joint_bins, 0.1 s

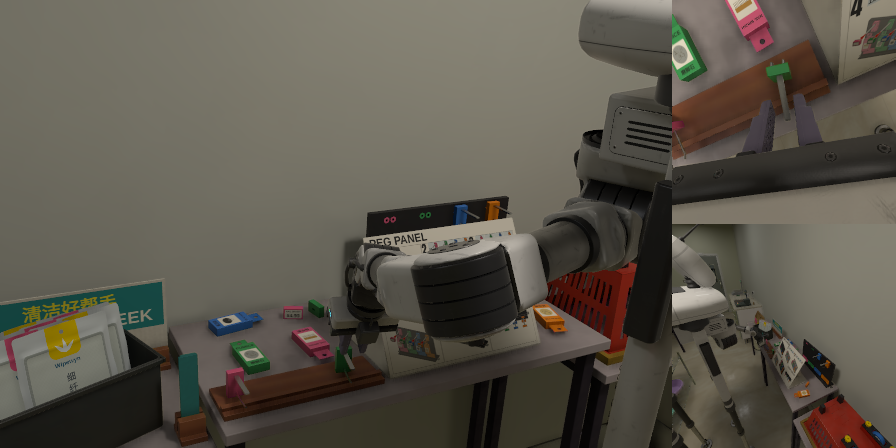R joints -97 93 113 134 112 43 -14, 606 124 91, 43 -23 -87, -49 -87 0, 23. Torso joints 630. Base. Camera -145 892 702, 68 -65 -34, -68 -73 4

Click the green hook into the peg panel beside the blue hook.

130 126 129 126 130 128 127 53 128 128 128 128
